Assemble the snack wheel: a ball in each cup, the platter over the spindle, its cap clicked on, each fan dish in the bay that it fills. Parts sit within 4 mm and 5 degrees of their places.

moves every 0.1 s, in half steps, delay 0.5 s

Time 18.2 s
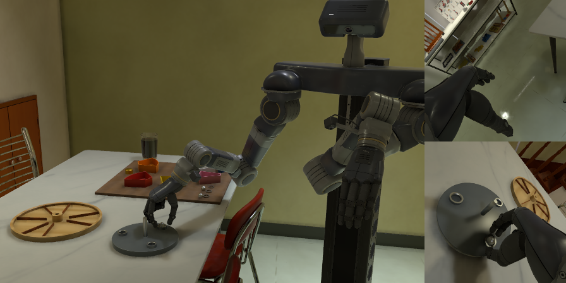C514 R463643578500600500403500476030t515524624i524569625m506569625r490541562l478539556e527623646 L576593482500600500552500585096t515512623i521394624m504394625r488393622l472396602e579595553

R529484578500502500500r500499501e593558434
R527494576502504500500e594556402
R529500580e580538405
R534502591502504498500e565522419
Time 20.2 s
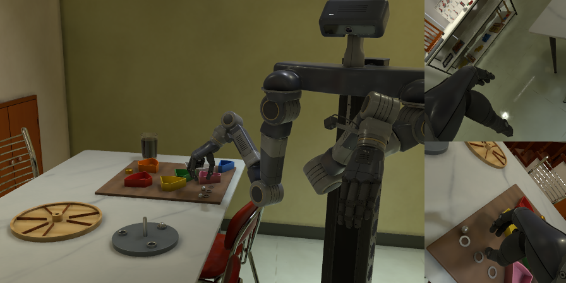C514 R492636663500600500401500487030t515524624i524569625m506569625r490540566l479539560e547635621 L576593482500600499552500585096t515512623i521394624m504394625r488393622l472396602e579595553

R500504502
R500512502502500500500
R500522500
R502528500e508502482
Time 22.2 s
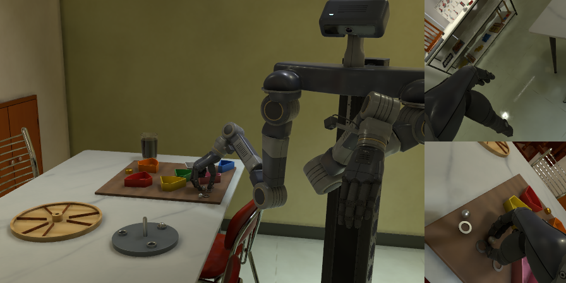C514 R493646665500600501401500487021t515525624i524561626m506562625r490540566l479539560e550635617 L576593482500600500552500585096t515512623i521394624m504394625r488393622l472396602e579595553

Rm500495500
Rt500503500i499498499m501500500
Rt500508499i499497499m500499499r500500499l500500499
Rt501513498i498496498m500498498r500500497l500500497
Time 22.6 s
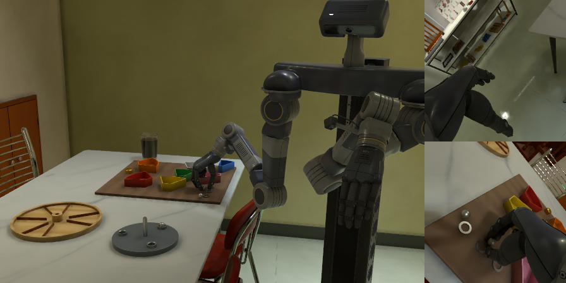C514 R493646665500600501401500487016t515525624i524555626m506557625r490540566l479539560e550635617 L576593482500600500552500585096t515512623i521394624m504394625r488393622l472396602e579595553

Rt501514497i498494498m499495497
Rr500500497l501500497
R502494500t502514497i498492498m500493498r500500497l501501498
R502484500l501501498
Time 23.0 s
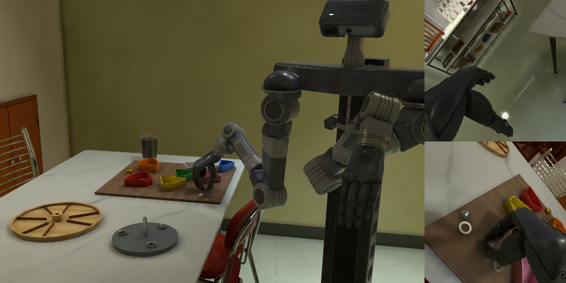C514 R493646665500600501401500487013t515525625i524551626m506554626r490540566l479539560e550635617 L576593482500600500552500585096t515512623i521394624m504394625r488393622l472396602e579595553

R502472500r500500497l500500498
R502466502t501512497i499495498m499494497l500500498
R504472502t501511498i500496499m499496498r500501497l500500498
R504480502l500501498
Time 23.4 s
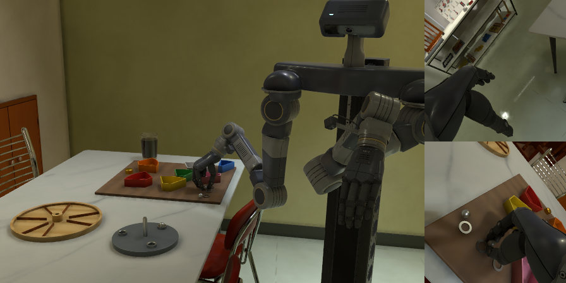C514 R493646665500600501401500487011t514527624i524551626m506554625r490540562l479539556e550635617 L576593482500600500552500585096t515512623i521394624m504394625r488393622l472396602e579595553

R502490500i499498499m500496498l500501498
Rt502512497r500501499
hold
hold
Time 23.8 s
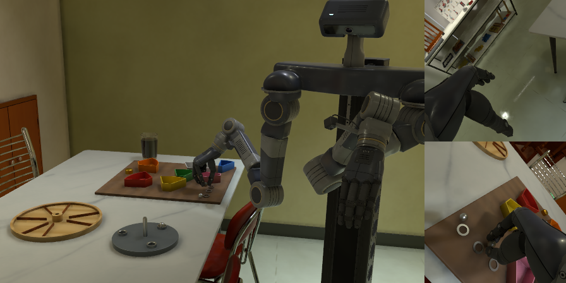C514 R493640665500600501401500487010t514526625i524549625m506553626r490540559l479540554e546635619 L576593482500600500552500585096t515512623i521394624m504394625r488393622l472396602e579595553

R496492498500506500500t501506499i500499500m500498499
R488488492500512500500t500500501i501500500m499500500
R478490484500520500500t500499500i500502501m500502500
R470496479498532500500t500498500i500504501m500503500
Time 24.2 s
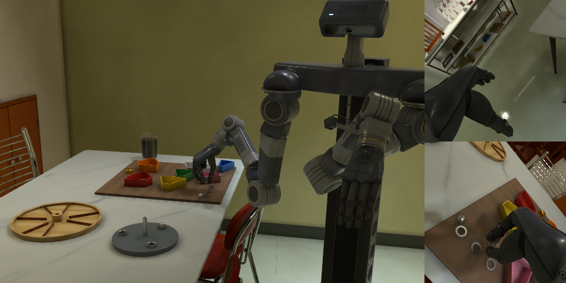C514 R493639665500600501401500487011t514526625i524549625m506553626r490541557l478541552e546635620 L576593482500600500552500585096t515512623i521394624m504394625r488393622l472396602e579595553

R466498473498542500500t500497499i500507502m500504500
R469498471500548500500t501494499i500511500m500511500r500500502l500499502
R479498470500552500500i500516499m500513499r500500504l501498503
R492498474500554502500t501500500i500513500m500510500r500499503l501498505
